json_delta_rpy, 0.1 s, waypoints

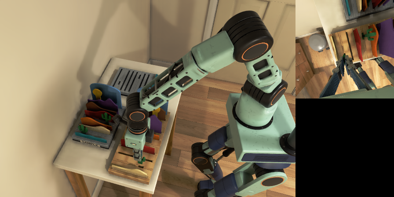R 458 149 909, 1 0 -100, -25 -97 0, 5. Base. Camera 414 662 1823, 1 -65 -76, -100 -3 0

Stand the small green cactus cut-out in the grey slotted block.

{"arm": {"position": {"x": 28.4, "y": -36.7, "z": 45.4}, "rotation": {"roll": 0.1, "pitch": -0.2, "yaw": 7.7}, "grip": 0.00}, "base": {"forward": 0.2, "left": -0.1, "turn_left": 0.0}}
